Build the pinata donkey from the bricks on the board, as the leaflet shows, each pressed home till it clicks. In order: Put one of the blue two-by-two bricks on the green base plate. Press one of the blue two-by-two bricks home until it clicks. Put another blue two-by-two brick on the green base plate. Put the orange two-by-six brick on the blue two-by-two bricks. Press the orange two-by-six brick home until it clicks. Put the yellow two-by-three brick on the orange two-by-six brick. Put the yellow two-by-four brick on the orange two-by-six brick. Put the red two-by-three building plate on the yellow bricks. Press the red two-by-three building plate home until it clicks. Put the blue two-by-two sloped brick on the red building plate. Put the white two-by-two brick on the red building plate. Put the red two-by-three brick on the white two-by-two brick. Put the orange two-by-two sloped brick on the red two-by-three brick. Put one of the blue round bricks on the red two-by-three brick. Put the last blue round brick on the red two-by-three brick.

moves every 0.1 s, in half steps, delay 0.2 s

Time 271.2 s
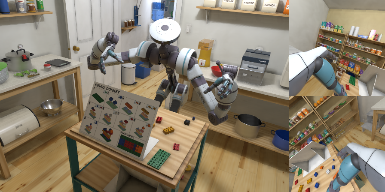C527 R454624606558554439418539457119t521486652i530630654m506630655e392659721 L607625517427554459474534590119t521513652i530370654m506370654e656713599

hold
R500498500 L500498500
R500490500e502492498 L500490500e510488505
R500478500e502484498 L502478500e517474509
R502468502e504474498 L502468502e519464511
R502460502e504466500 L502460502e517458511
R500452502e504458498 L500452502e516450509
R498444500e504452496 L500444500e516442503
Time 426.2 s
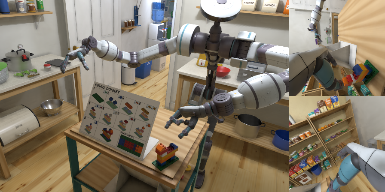C527 R400618567528558423406500466119t521486652i530630654m506630655e486637689 L546646455436556447565503424057t521494655i521388656m509446593e697564474

hold
hold
hold
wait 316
L484492529t500498501i499509502
L469482556502498500500t500495501i499512502
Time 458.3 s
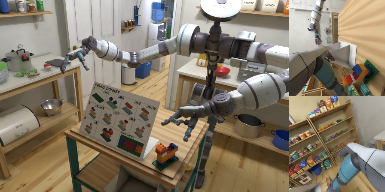C527 R400618567528558424406500466119t521486652i530630654m506630655e486637689 L546646455436556447565503424085t521513652i522371653m509446593e697564474

L456474572506484496500t500491501i499514501
L456474566513466491500t500489501i500511500
L458476562519452489500t500489501i500510500e416426505
L463480556521446489500i500510498e411434507
L465480550519444489500t500496498i501511492e403440510
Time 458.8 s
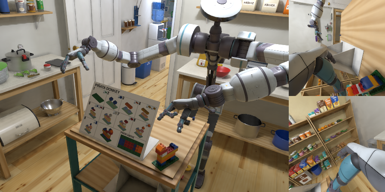C527 R400618567528558424406500466119t521486652i530630654m506630655e486637689 L538641468447562442576505435065t521502655i521388655m509446593e685554474

L469486548519444489500t500494499i502510487e401450512
L465480548517444491500t500491500i503509484e397456516
L465480548516442493500t500491498i502508488e393464520
L463480548514442495500t501490492i502509494e388470523
L463482548512442495500t502489484i501509499e386476527
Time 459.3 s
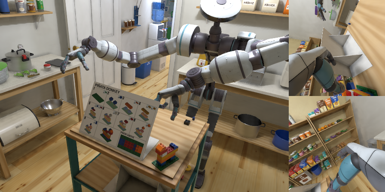C527 R400618567528558424406500466119t521486652i530630654m506630655e485637689 L531638480482575437598506479045t521491653i524407638m509446593e660542478

L465484550510446495500t502490482i501510500e390478532
L467484546508454496500t501491488i501510500e402484532
L478486531504472498500t501491495i501505500e439488520
Lt500491499i500504500e475494511
Lt500493500
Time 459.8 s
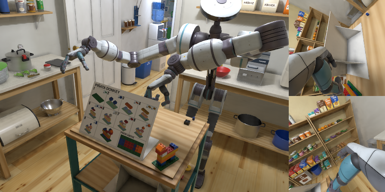C527 R399618567528558424406500466119t521486652i530630654m506630655e486637689 L524634492512582444597502524020t524474634i526422635m509446593e637538484

L502500498t500493500i500501500
Lt500497500
Lt500497500
Lt500497500
L496500500t500501500i500501500
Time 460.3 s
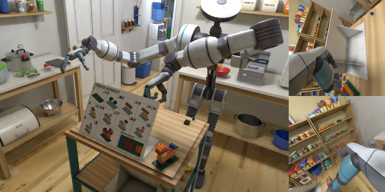C527 R400618567528558424406500466119t521486652i530630654m506630655e486637689 L524633493513582444597502526009t524464634i526424635m509446593e636537485

Lt501498498i501503498m500500499
Lt500499500i500500499m500500501
Lt500498500i500501500m500500501
Lt500496499i500503500m500500498
Lt501493497i501506498m500501496
Lt500499500i500498500m500500501 B500500495
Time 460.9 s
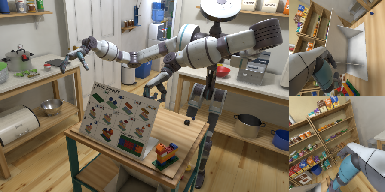C527 R400618567528558424406500466119t521486652i530630654m506630655e486637689 L524633493513582444597502526006t524461633i527425635m509446593e636537485

Li499496501m500500502 B500500482
B500500463
B500500447
B500500438
L498500504 B500500437
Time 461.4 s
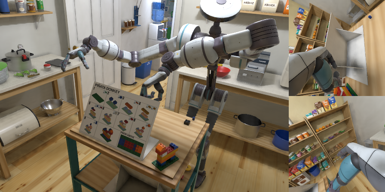C527 R396618582523558422404500472119t521486652i530630654m506630655e491637702 L515633500509582444598502519004t524459633i526424635m509446593e623537485

B500500445
B500500460
B500500480
hold
hold
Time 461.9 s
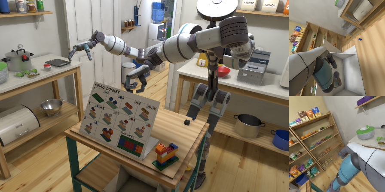C527 R391618628508558419400500490119t521486652i530630654m506630655e506638724 L493633525499582442600502501004t524459633i526424635m509446593e599537489

hold
hold
hold
hold
hold
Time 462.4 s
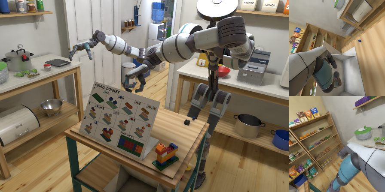C527 R392618627508558419400500490119t521486652i530630654m506630655e505637724 L493634524499582443600502501004t524460633i526424635m509446593e600537489

hold
L479516509502498500500
L455532521506494500500
L430550534514490501500e434548528
L414558539522488501500e434562526
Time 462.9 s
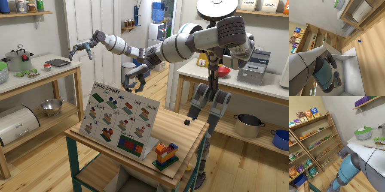C527 R392618627508558419400500490119t521486652i530630654m506630655e505637724 L491635526499582443600502502004t524460633i526424635m509446593e595541490

L407562541534488502500e443576519
L410566539544488505500e455588509
L414560533548490507500
L420558531552492507500
L428558530554494509500
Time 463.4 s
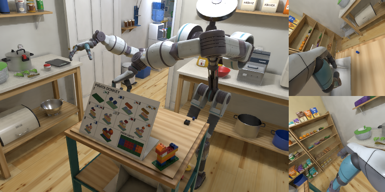C527 R391618627508558419400500490119t521486652i530630654m506630655e505637724 L469651536504594467599500513004t524460633i526424635m509446593e582559495

L432556526551496511500e494598492
L438554526545496511500e492588502
L444554527538498508500e487582511
L460552528524500507500e485566515
L477548523510500505500
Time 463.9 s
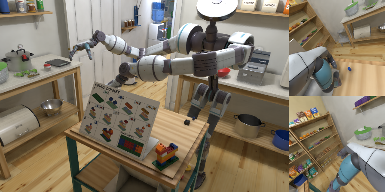C527 R392618627508558419400500490119t521486652i530630654m506630655e505637724 L452665545500600508598499518004t524460633i526424635m509446593e578582496

L491530517
hold
hold
hold
hold
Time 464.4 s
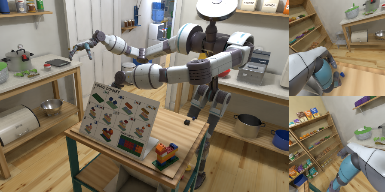C527 R391618627508558419400500490119t521486652i530630654m506630655e505638724 L447673550497599515598500518004t524460633i526424635m509446593e576588499

hold
hold
L502498498
hold
hold
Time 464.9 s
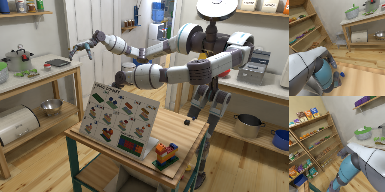C527 R392618627508558419400500490119t521486652i530630654m506630655e505638724 L447673550497599515598500518004t524460633i526424635m509446593e576588498

hold
hold
L495510510
L493520516
L495532518502500500500
L497536512
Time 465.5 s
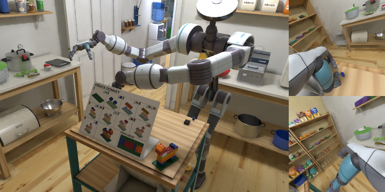C527 R392618627508558419400500490119t521486652i530630654m506630655e505638724 L447674550497599515598500518004t524460633i526424635m509446593e575589499

L500536508e493518510
L500526502
L500516500
L500512500
L500506500
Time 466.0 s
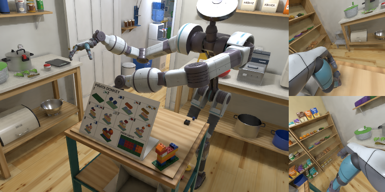C527 R392618627508558419400500490119t521486652i530630654m506630655e505637724 L446681553497599516598500518004t524460633i526424635m509446593e574594501

hold
hold
hold
Lt500496500i500503500
Lt500494500i501504500
Li501504500
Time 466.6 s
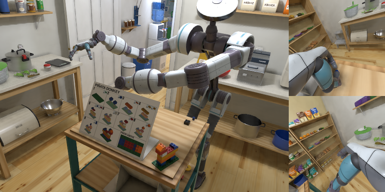C527 R392618627508558419400500490119t521486652i530630654m506630655e505637724 L446682553497599516598500518003t524459633i527425635m509446593e574594501

Lt500496500i501504500
Li500504500
Lt500497500i500504500
Lt500501499i500501499
Lt500498498i500502498m500500498
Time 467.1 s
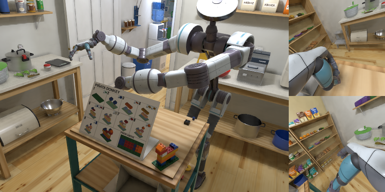C527 R392618627508558419400500490119t521486652i530630654m506630655e505637724 L446682553497599516598500518000t524453634i527430636m509446593e574594501

Lt501496497i501504497m500501496
hold
Lt501497499i501503499m500500496
Lt500498499i500502499m500500496
Lm500500496
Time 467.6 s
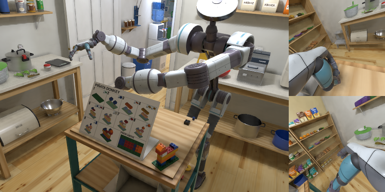C527 R392618627508558419400500490119t521486652i530630654m506630655e505637724 L446682553497599516598500518000t524454633i528430635m509447588e574594501

Lm500500497
Lm500499498
hold
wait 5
L502482500
L510464497
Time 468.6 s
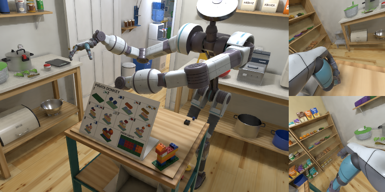C527 R392618627508558419400500490119t521486652i530630654m506630655e505637724 L446682553497599516598500518000t524454633i527430635m509446584e574594501

L535452488500504500500
L565456480500506498500e549458447
L594456469500512498500e572452430
L612456463500518498500i500503499m500500499e591454423
L623460459500522498500t500497499m500499498e603458422
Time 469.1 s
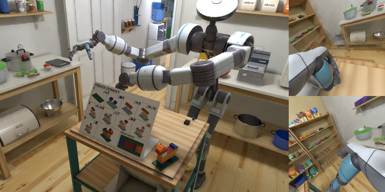C527 R391618627508558419400500490119t521486652i530630654m506630655e505638724 L458672549498599516599500514000t524454633i527430635m509446584e583586491

L627464457502524496500i501504498m500499497e609460426
L625468453502524496500t500496498m500499497e612464432
L623466447502524496500t501495498i501505498e616464441
L622468443500524496500m500500498e619468447
L620470439500524496500e619472455
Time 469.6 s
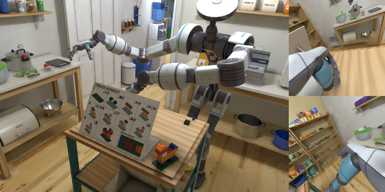C527 R392618627508558419400500490119t521486652i530630654m506630655e505638724 L489663538501599515600500495000t524454633i527430635m509444580e611577473

L618474435502522496500t501494498i501506497e622482461
L614472431502522496500e626488467
L614474429502524496500e628498473
L613476426500524496500e627506479
L613474424500524498500e627512487
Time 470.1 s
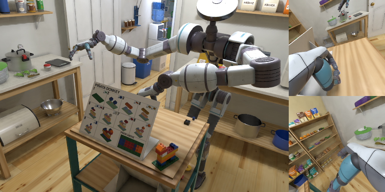C527 R392618627508558419400500490119t521486652i530630654m506630655e505638724 L518656521505599514597499475000t524454634i527430636m509444579e643572464

L609474424500522498500e620514495
L603476416500522496500e612514501
L594480407500524496500e596514504
L572482394502524496500e572514504
L549484385502522496500e538512504
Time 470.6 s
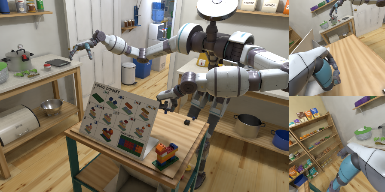C527 R392618627508558419400500490119t521486652i530630654m506630655e505638724 L545650501507599512590498457000t524454634i527430636m509444579e673575463

L519486373500518496500e502510500
L494492367498516498500e470508496
L472502368e444512493
L454500369500504498500e426508494
L445506373e414510497
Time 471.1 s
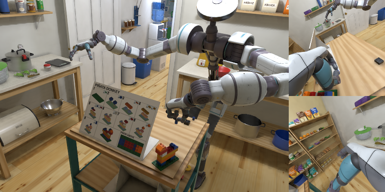C527 R392618627508558419400500490119t521486652i530630654m506630655e505638724 L550647470510599511583498444000t524454634i527430636m509444579e673579462

L447512379e408512499
L454516399e418514501
L464526424e434518504
L477532455496500500500e456516503
L487532477
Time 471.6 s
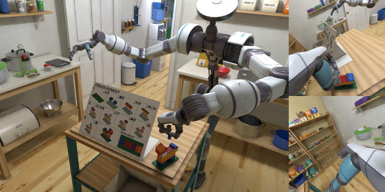C527 R391619627508558419400500490119t521486652i530630654m506630655e505638724 L538650443511599512583498444000t524454634i527430636m509444579e653583462

L496526494
Lt500496498i501504498
Lt500498498i501503498m500500501
Lm500500503
Lm500501504
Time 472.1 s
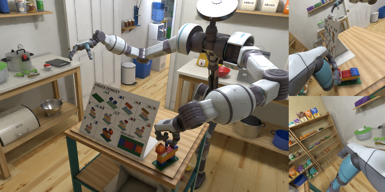C527 R392618627508558419400500490119t521486652i530630654m506630655e505638724 L537654440511599511583497444000t524454633i528430636m509444579e650585463

L498502498498500502500t500497499i500502499
L498502498496500504500
L496504498496500504500
L496504498
L496506498
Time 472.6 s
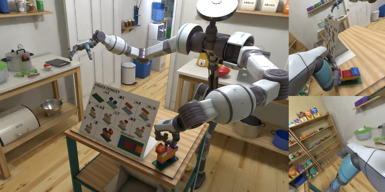C527 R392618627508558419400500490119t521486652i530630654m506630655e505638724 L536655440509599508583497444000t524454633i527430635m509445583e651585462

hold
hold
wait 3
L498502498
L498504498502500502500
hold
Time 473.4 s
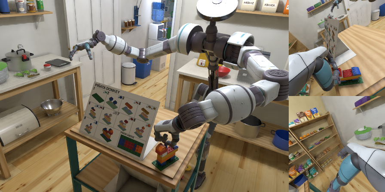C527 R392618627508558419400500490119t521486652i530630654m506630655e505638724 L536655440509599508583497444000t524454633i527430635m509445583e650585463

L500504500
L500504500
L500506500
L500508500i500503499m500500501
L500510500
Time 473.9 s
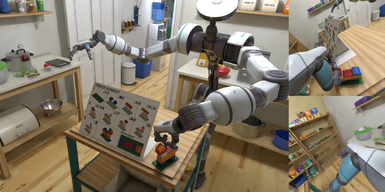C527 R392618627508558419400500490119t521486652i530630654m506630655e505638724 L535656440508599509583499444000t524454633i527430635m509445583e650586463

L500510500t501496498i501504498m500499499
L500508500m500499497
L500508500t501495498i501505498
Li501505497m500500497
hold
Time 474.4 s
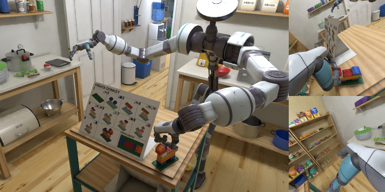C527 R392618627508558419400500490119t521486652i530630654m506630655e505638724 L535657440508599509583499444000t524454633i528430635m509444581e650587463

hold
L500504500t500497499i500503499
L500500500t500500501i500501500m500500501
L500498500t500501500i500499500
L500498500
L500492500t500502500i500498500
L500484502t500505500i499495500m500501505
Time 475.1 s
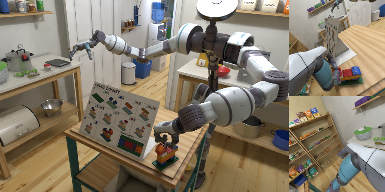C527 R392618627508558419400500490119t521486652i530630654m506630655e505638724 L535657440508599509583499444000t524454633i527430635m509445580e650587463

L502470502i499495500m500500507
L504462506m500500507e506476498
L511468523500504500500m500500507
L521484545502510498500m500501506
L538504574502522498500
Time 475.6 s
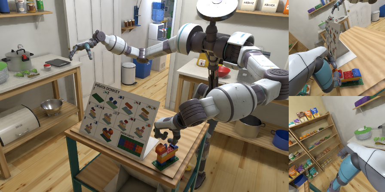C527 R392618627508558419400500490119t521486652i530630654m506630655e505637724 L536650441508599509582499443004t524459633i527424635m509445588e652583462

L546506597502534500500e544498499
L555508613502542500500e542496498
L559506622502546498500e536498500
L561510626504548498500e530506500
L559510626504548498500e522506501
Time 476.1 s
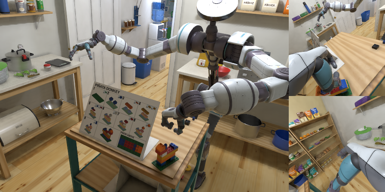C527 R392618627508558419400500490119t521486652i530630654m506630655e505638724 L548651465511599506563498422004t524460633i526424635m509446592e663582462

L559518624504548496500e514508501
L559516624504550498500e506506500
L561524624504550496500e498510500
L559524624504548496500e494512500
L557526624504548496500e484512499
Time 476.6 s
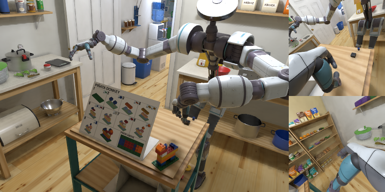C527 R392619627508558419400500490119t521486652i530630654m506630655e505638724 L563655496513599502525498403004t524460633i526424635m509446592e667584462

L559532624504548498500e474516500
L559532622502548498500e468516500
L559530622502548498500e458518502
L555530615502544496500e452520501
L550526603502538496500e450522503
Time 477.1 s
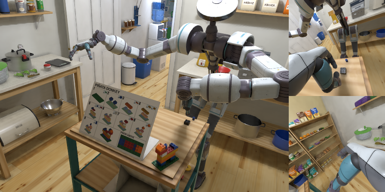C527 R392618627508558419400500490119t521486652i530630654m506630655e505637724 L578663527514599496483499401004t524460633i526424635m509446592e661587462

L540522576502524498500e468518502
L531522552e488514501
L527530524
L524538505
L516530497
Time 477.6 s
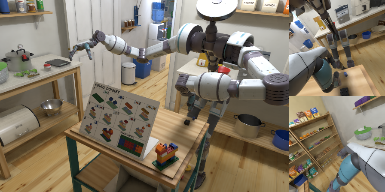C527 R391618627508558419400500490119t521486652i530630654m506630655e505637724 L587669544514599494466499406004t524459633i526424635m509446592e655591463

hold
hold
L500500502500502500500
L500500500
hold
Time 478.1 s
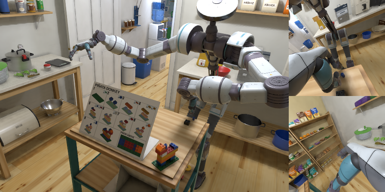C527 R392618627508558419400500490119t521486652i530630654m506630655e505637724 L589673544515599495466500406004t524459633i526424635m509446592e657593463

L504504496
L510514495
L514526495
L514534495
L508536496
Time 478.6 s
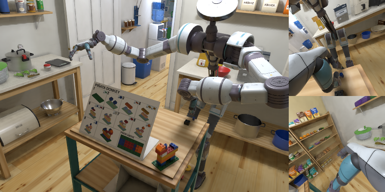C527 R392618627508558419400500490119t521486652i530630654m506630655e505637724 L591676543515599495465500406004t524459633i526424635m509446592e658595463

L504532498e498510502
L500524500
L498514500
L500508500
L500502500
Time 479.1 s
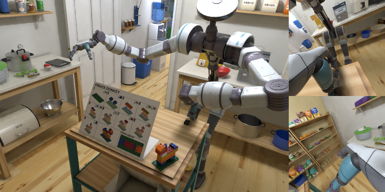C527 R392618627508558419400500490119t521486652i530630654m506630655e505637724 L592683543515599495465500406004t524459633i526424635m509446592e659598463

hold
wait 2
Lt500496500i500503500
Lt500495500i500505500
Li501505500
Lt500497500i501505500
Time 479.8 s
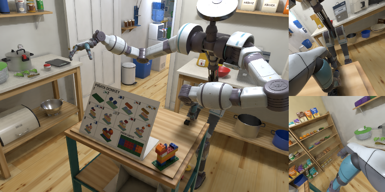C527 R392618627508558419400500490119t521486652i530630654m506630655e505637724 L592683543514599495465500406000t524457633i527426635m509446592e659598463

Lt500497500i500502500
Li500499500
Lt500501500i500501500
Lt501500499i501504498m500500499
Lt501499498m500500496
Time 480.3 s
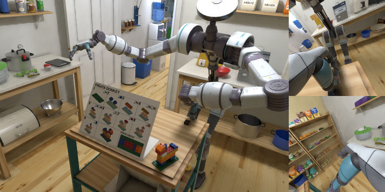C527 R392618627508558419400500490119t521486652i530630654m506630655e505637724 L592683543514599495465500406000t524453633i527429636m509446592e659598463

hold
Lt500496498i500504498m500500496
Lt500495498m500500496
Li501505498m500500496
Lm500500496
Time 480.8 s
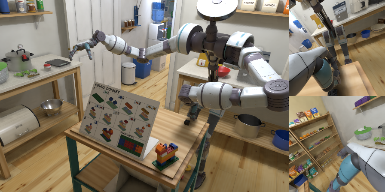C527 R392618627508558419400500490119t521486652i530630654m506630655e505637724 L592683543514599495465500406000t524455633i527431635m509446587e659598463

Lm500500496
L500496500m500500496
L500476498
L496454496m500499498
L489446483500492500500
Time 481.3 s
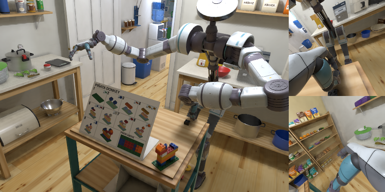C527 R392618627508558419400500490119t521486652i530630654m506630655e505637724 L592681543515599495465500406000t524455633i528431635m509446581e659597463

L480452469500484500500e522470497
L465458442500468500500e540470496
L454462423500454500500e548472499
L449466411500446500500e554480501
L445464409500444500500e546482503
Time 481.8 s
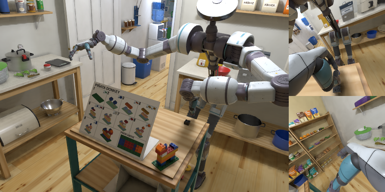C527 R392619627508558419400500490119t521486652i530630654m506630655e505638724 L586669532515599498485500401000t524455633i528431635m509445580e667590462

L445466409500444500500e542484502
L445470411500444500500e538486502
L445468409498442502500e536482502
L445470409498442502500e526484504
L447472407500444502500e522488503
